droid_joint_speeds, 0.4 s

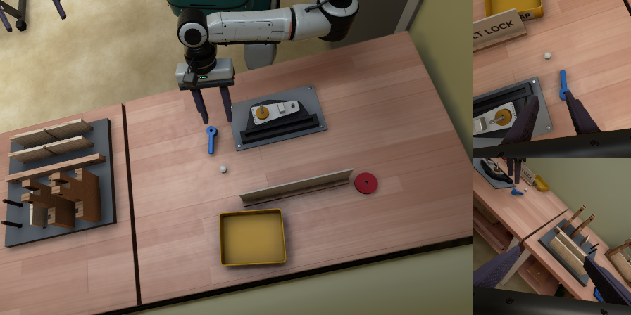R joints -11 53 73 128 -73 101 -41, 333 -397 235, 71 44 -54, 69 -60 42, 128. L joints 90 30 -79 105 -105 99 83, 502 115 89, 31 7 -95, 19 -98 -1, 53. Torso joints 249. Base. Camera 867 347 867, -31 -19 -93, -17 97 -14

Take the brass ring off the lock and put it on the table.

[0.00, 0.00, 0.00, 0.00, 0.00, 0.00, 0.00, 0.00, 0.10, 0.62, 0.19, 0.53, 0.13, 0.12, -0.05, 0.59, 0.000, 0.000, 0.000, 0.000]
